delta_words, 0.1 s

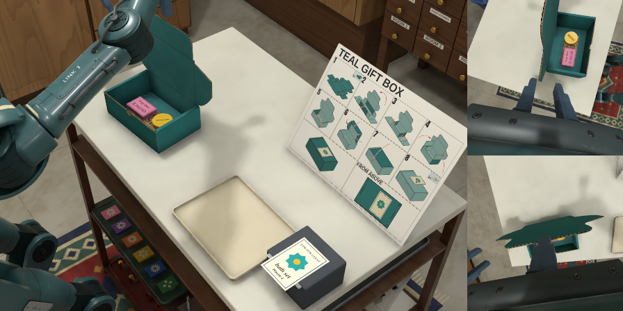R -168 808 1315, 10 99 9, 68 0 -74, 0. L -303 866 1423, 42 87 -25, -72 16 -67, 30. Base. Camera 1108, -1 70 71, 100 1 0

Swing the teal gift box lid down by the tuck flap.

R left 4 down 17 near 4 tipaway 0 L right 0 B500500500
